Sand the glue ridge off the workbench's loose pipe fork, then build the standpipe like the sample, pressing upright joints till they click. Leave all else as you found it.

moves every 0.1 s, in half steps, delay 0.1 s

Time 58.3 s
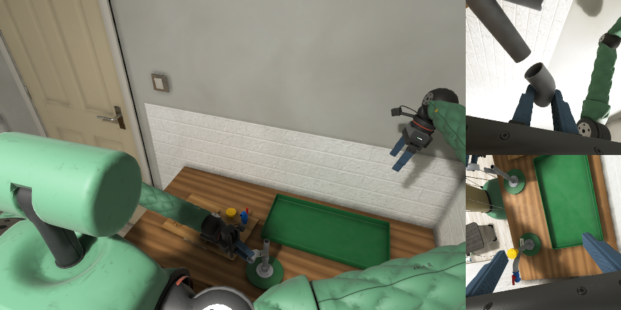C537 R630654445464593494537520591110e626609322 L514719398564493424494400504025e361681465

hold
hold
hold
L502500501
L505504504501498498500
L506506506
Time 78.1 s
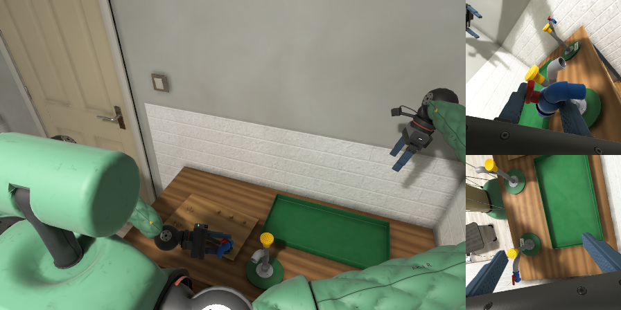C537 R630654445464593494537520591110e626609322 L497719406600509499491592461045e344659468

L531508413530498477500
L534512423530498477500e579582492
L536514434531498477500
L538512452531498479500
L536510470528498480500
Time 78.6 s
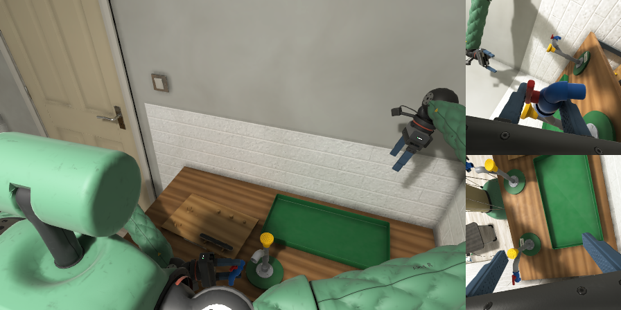C537 R630654445464593494537520591110e626609322 L506722390600491501509599485045e363680466

L532504494522500485500
L525500513514500490500e531500503
L514498514
L503498503503500499500
hold
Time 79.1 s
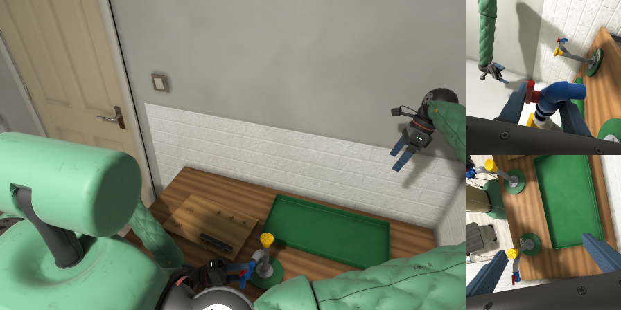C537 R630654445464593494537520591110e626609322 L512723391599483499517599497045e369683465

hold
L499496504
L501498509
L503498510
L504498508501498498500
L504496508
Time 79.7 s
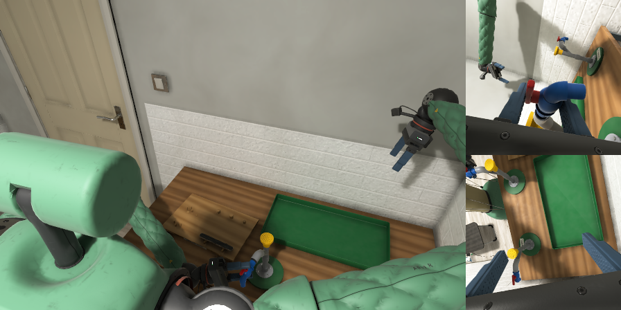C537 R630654445464593494537520591110e626609322 L513723393598483500517598497045e369683465

L504496508500500500500
L505496510501500503500
L507498511502500505500
L507496511502500505500
L505496510502500505500
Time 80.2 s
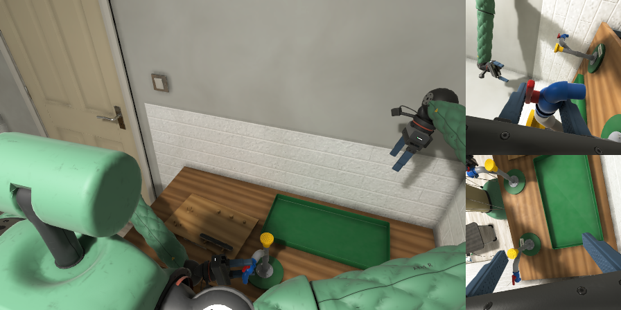C537 R630654445464593494537520591110e626609322 L515723395599485500515599499045e370681466

L504498508506500506500
L504498508507500509500e515472512
L503500503514498509500
L500500500519498507500
L498500499514498503500
